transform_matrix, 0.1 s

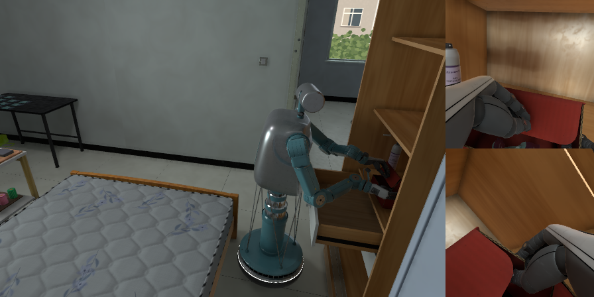R 631 -119 247, 96 24 -14, 24 -97 2, 0, tips 16 39 124, 23 51 125, 5 51 125. L 583 -27 299, 53 -55 -64, -79 -59 -15, 0, tips 15 -43 125, 21 -54 125, 4 -49 124. Base. Camera -20 -1565 1118, -19 88 -44, 98 22 1
right matrix: 0.133 0.241 0.961 0.631 0.051 -0.970 0.236 -0.119 0.990 0.018 -0.141 0.247; gripper: 0.000; thumb: 0.016 0.039 0.124; index: 0.023 0.051 0.125; middle: 0.005 0.051 0.125
left matrix: 0.299 -0.792 0.532 0.583 -0.591 -0.592 -0.548 -0.027 0.749 -0.150 -0.645 0.299; gripper: 0.000; thumb: 0.015 -0.043 0.125; index: 0.021 -0.054 0.125; middle: 0.004 -0.049 0.124
base: 0.000 0.000 0.000

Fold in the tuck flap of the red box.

right matrix: 0.134 0.243 0.961 0.630 0.052 -0.970 0.238 -0.120 0.990 0.018 -0.143 0.246; thumb: 0.019 0.059 0.115; index: 0.020 0.040 0.119; middle: 0.005 0.044 0.120
left matrix: 0.299 -0.793 0.531 0.584 -0.590 -0.591 -0.550 -0.027 0.750 -0.149 -0.645 0.298; thumb: 0.015 -0.048 0.123; index: 0.021 -0.051 0.124; middle: 0.004 -0.048 0.125
